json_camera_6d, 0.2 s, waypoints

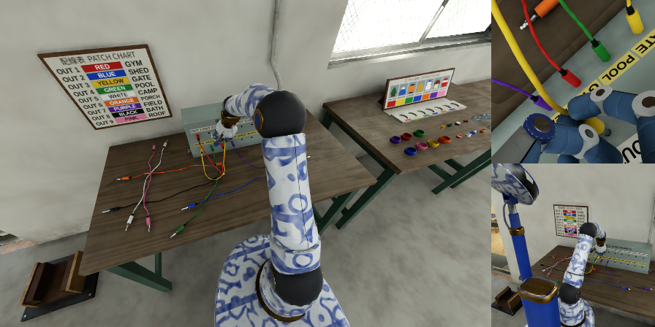R -106 -113 858, -25 33 91, -55 -82 15, 14, tips 0 28 102, 9 -1 130, -8 -1 130. Base. Camera 705, 0 -66 -75
{"arm": {"position": [-0.106, -0.113, 0.858], "rotation": [-0.798, 0.461, -0.388, -0.549, -0.822, 0.152], "gripper": 0.014, "thumb": [0.000, 0.028, 0.102], "index": [0.009, -0.001, 0.130], "middle": [-0.008, -0.001, 0.130]}, "base": [0.000, 0.000, 0.000]}

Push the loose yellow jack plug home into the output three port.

{"arm": {"position": [-0.110, -0.121, 0.866], "rotation": [-0.829, 0.425, -0.364, -0.499, -0.855, 0.138], "gripper": 0.000, "thumb": [0.000, 0.028, 0.102], "index": [-0.003, -0.001, 0.123], "middle": [0.003, 0.000, 0.124]}, "base": [0.000, 0.000, 0.000]}
